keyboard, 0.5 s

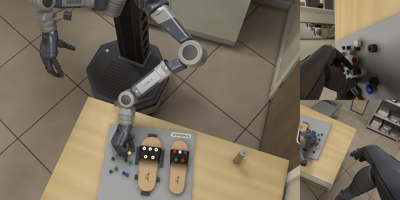R -336 1095 666, 34 94 -4, -33 8 -94, 96, tips 15 -12 123, 21 106 124, 4 106 125, -13 107 122, -28 104 102. L -116 1360 389, 42 75 -51, 77 0 64, 11, tips 15 -28 124, 15 -64 126, 6 -44 74, -10 -40 66, -21 -39 60. Camera 1382, -2 91 42, 100 2 0

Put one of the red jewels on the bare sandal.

L> x10 thumb 0 -7 0 index 1 10 0
